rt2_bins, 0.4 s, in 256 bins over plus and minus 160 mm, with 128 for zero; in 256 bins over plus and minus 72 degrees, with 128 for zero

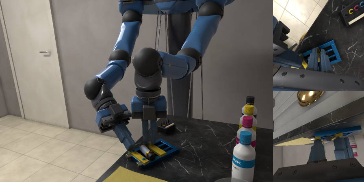R 763 135 37, 36 75 -56, -90 43 -1, 0. L 710 171 37, -1 -3 -100, -45 89 -2, 11. Camera 1229 427 348, -84 -47 -28, -47 88 -6

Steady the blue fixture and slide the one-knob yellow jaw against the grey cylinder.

0 128 128 128 128 128 128 254 140 122 128 125 126 128 254
